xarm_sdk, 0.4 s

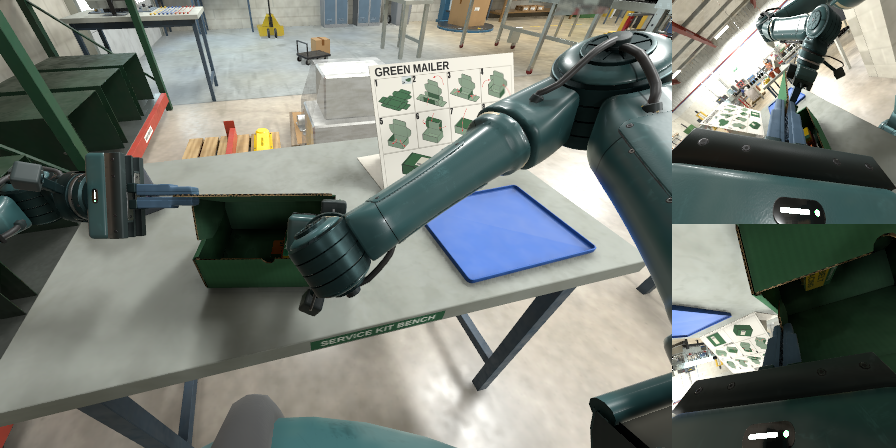R 464 -103 927, 81 -21 -54, 28 96 6, 2. L 475 98 1011, -25 -97 2, -61 14 -78, 2. Base. Camera 110 -20 1250, 73 -18 -66, -24 -97 0
right.set_servo_cartesian([464.5, -102.9, 927.1, 173.9, 56.9, 158.5])
right.set_gripper_position(13)
left.set_servo_cartesian([474.7, 97.5, 1010.7, -88.9, -38.5, 164.8])
left.set_gripper_position(16)
base.move(0.0, 0.0, 0.0)

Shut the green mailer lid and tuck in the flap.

right.set_servo_cartesian([465.4, -104.0, 925.5, 175.1, 55.8, 159.0])
right.set_gripper_position(122)
left.set_servo_cartesian([473.5, 98.1, 1007.5, -89.3, -39.2, 164.7])
left.set_gripper_position(0)
base.move(0.0, -0.1, 0.0)
